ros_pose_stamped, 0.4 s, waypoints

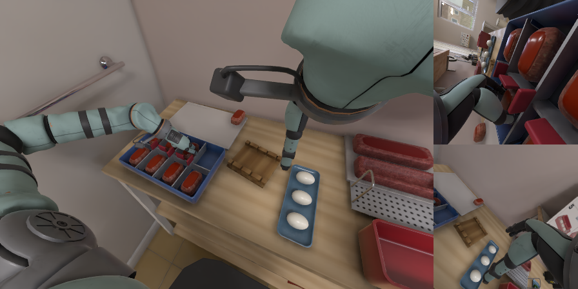R 342 23 302, 0 0 -100, 100 0 0, 81, tips 13 -10 103, 18 89 104, 3 90 105. L 437 319 31, 40 -3 -92, 6 100 -1, 23, tips 13 -14 105, 13 -62 105, 5 -37 54. Base. Head 26 41. Camera 137 39 491, 59 33 -74, 43 -90 -6
right_pose: {position: {x: 0.3424, y: 0.0227, z: 0.3017}, orientation: {x: 0.707, y: 0.708, z: -0.002, w: 0.000}}
right_gripper: {position: 0.0806}
right_thumb: {thumb_x: 0.0126, thumb_y: -0.0103, thumb_z: 0.1033}
right_index: {index_x: 0.0178, index_y: 0.0890, index_z: 0.1043}
right_middle: {middle_x: 0.0034, middle_y: 0.0896, middle_z: 0.1053}
left_pose: {position: {x: 0.4367, y: 0.3193, z: 0.0313}, orientation: {x: 0.030, y: 0.978, z: -0.010, w: 0.205}}
left_gripper: {position: 0.0232}
left_thumb: {thumb_x: 0.0130, thumb_y: -0.0139, thumb_z: 0.1046}
left_index: {index_x: 0.0129, index_y: -0.0621, index_z: 0.1054}
left_middle: {middle_x: 0.0053, middle_y: -0.0372, middle_z: 0.0541}
base: {forward: 0.0000, left: 0.0000, turn_left: 0.000}
head: {pan: 0.452, tilt: 0.715}

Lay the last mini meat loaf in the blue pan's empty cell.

right_pose: {position: {x: 0.3422, y: 0.0227, z: 0.3018}, orientation: {x: 0.707, y: 0.708, z: -0.002, w: 0.000}}
left_pose: {position: {x: 0.4549, y: 0.3132, z: 0.0894}, orientation: {x: 0.030, y: 0.978, z: -0.011, w: 0.205}}
left_gripper: {position: 0.0372}
left_thumb: {thumb_x: 0.0129, thumb_y: -0.0049, thumb_z: 0.1046}
left_index: {index_x: 0.0129, index_y: -0.0736, index_z: 0.1054}
left_middle: {middle_x: 0.0053, middle_y: -0.0372, middle_z: 0.0591}
base: {forward: -0.0001, left: 0.0000, turn_left: 0.000}
